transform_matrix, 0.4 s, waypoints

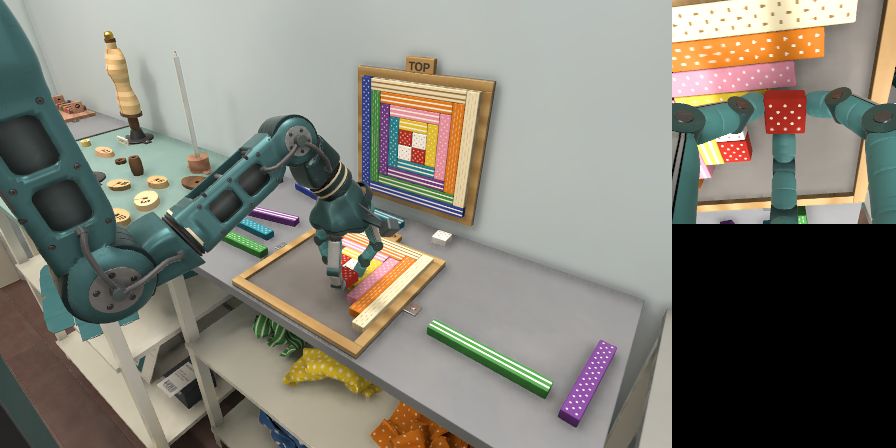R 420 81 53, 0 -1 -100, -99 13 -1, 27, tips 0 -23 152, 22 13 152, -15 9 150. Base. Camera 216 -421 472, 31 80 -52, 93 -38 -3
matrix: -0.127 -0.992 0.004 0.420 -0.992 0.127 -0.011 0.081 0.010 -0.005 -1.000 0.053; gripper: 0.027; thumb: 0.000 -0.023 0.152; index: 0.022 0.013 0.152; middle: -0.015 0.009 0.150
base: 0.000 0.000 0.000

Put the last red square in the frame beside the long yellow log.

matrix: -0.022 -1.000 0.000 0.410 -1.000 0.022 -0.002 0.110 0.002 0.000 -1.000 0.042; gripper: 0.012; thumb: 0.000 -0.014 0.149; index: 0.010 0.006 0.148; middle: -0.010 0.006 0.148
